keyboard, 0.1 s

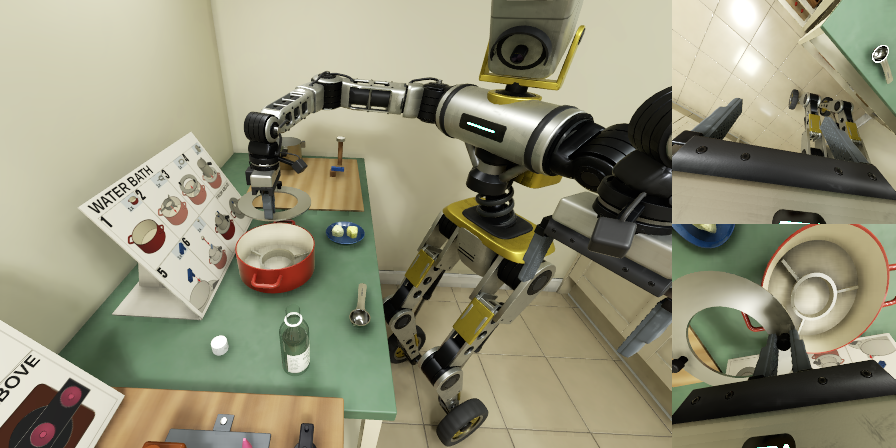R -153 401 663, 0 100 0, -1 0 -100, 17. L 293 269 253, 0 100 0, -42 0 91, 110. Base. Camera 530, 2 55 84, 100 -3 0

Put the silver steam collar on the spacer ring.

R> d3 r2 s23 x17
